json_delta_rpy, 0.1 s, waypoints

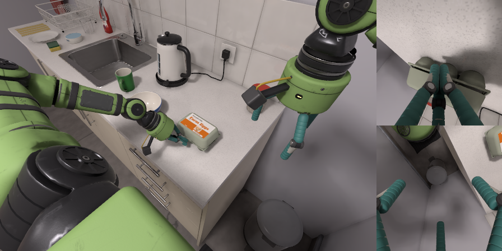R 406 76 296, 0 0 -100, 0 100 0, 102. L 399 342 37, 47 -45 -76, -22 77 -60, 2. Camera 108 53 579, 49 45 -74, 68 -74 0

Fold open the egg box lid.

{"left": {"position": {"x": 14.3, "y": -0.8, "z": 40.0}, "rotation": {"roll": -0.1, "pitch": 1.1, "yaw": 0.0}, "grip": 0.00}}
